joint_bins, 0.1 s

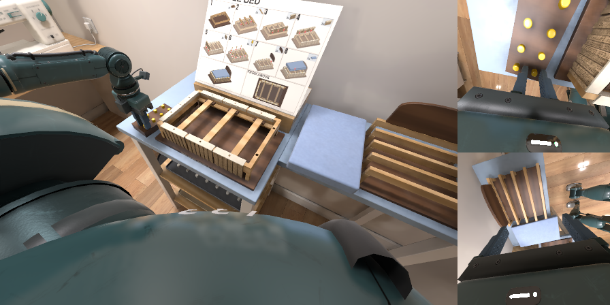R joints 134 25 -131 58 131 -97 -69, 548 -258 350, 0 0 -100, -100 0 0, 110. L joints 70 94 -84 99 89 -76 6, 339 533 39, -1 1 -100, 0 -100 -1, 24. Torso joints 365. Base. Head 31 52. Camera 94 39 466, 53 32 -78, 52 -85 0

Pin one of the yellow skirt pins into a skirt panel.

128 128 128 128 128 128 128 255 128 128 128 128 128 128 128 55 128 128 128 128 128 128
